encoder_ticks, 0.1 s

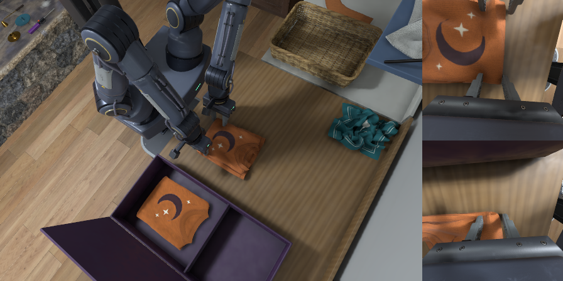R joints -46 38 -43 129 14 22 85, 346 -156 24, 4 1 -100, -100 -3 -4, 40. L joints -10 46 26 121 -58 31 -5, 338 -18 24, 4 -21 -98, -100 -3 -3, 40. Torso joints 461. Base. Camera 668 -343 944, -31 24 -92, 81 57 -13
1529,2484,1562,3521,2204,2296,3012,40,1929,2568,2340,3429,1387,2406,1987,40,461,0,0,2048

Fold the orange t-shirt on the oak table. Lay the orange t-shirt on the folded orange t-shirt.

1502,2464,1546,3549,2198,2256,3015,40,1887,2542,2311,3455,1343,2378,2047,40,461,0,0,2048
